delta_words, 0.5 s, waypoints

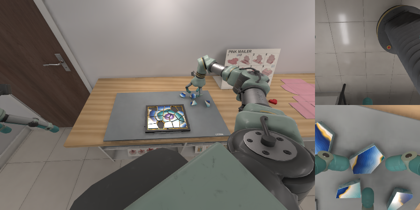R 276 561 615, 0 100 0, 97 0 -26, 52, tips 0 -34 135, 29 17 134, -29 17 135. L -379 295 124, 0 100 0, 86 0 52, 142, tips 0 82 147, 71 -41 147, -71 -41 147. Base. Head -31 48. Camera 611, 0 75 67, 100 0 0

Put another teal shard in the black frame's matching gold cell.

R right 2 down 31 away 3 ccw 3t500501500i500500500m500500500 L right 0 tipaway 0 B500500500 E501500
